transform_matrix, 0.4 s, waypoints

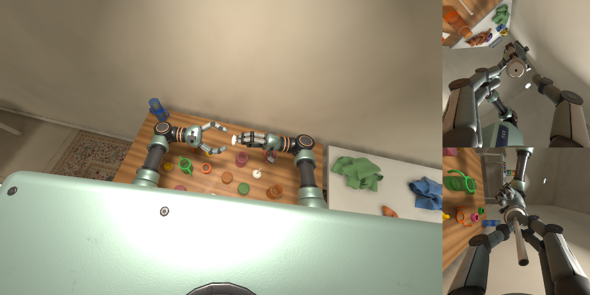R 428 -31 285, 0 100 0, -8 0 100, 0, tips 0 -9 145, 12 9 147, -12 3 145. L 422 38 284, 0 -100 0, 78 0 63, 54, tips 0 36 145, 12 -35 146, -12 -35 147. Base. Camera 113 7 874, 42 5 -91, 12 -99 0
right matrix: -0.997 -0.076 -0.003 0.428 -0.002 -0.004 1.000 -0.031 -0.076 0.997 0.003 0.285; gripper: 0.000; thumb: 0.000 -0.009 0.145; index: 0.012 0.009 0.147; middle: -0.012 0.003 0.145
left matrix: 0.629 0.777 0.003 0.422 0.001 0.003 -1.000 0.038 -0.777 0.629 0.001 0.284; gripper: 0.054; thumb: 0.000 0.036 0.145; index: 0.012 -0.035 0.146; middle: -0.012 -0.035 0.147
base: 0.000 0.000 0.000

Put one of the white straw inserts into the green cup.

right thumb: 0.000 -0.004 0.143; index: 0.012 0.003 0.145; middle: -0.012 0.002 0.145
left matrix: 0.626 0.779 -0.048 0.424 -0.089 0.010 -0.996 0.016 -0.775 0.627 0.076 0.282; thumb: 0.000 0.037 0.146
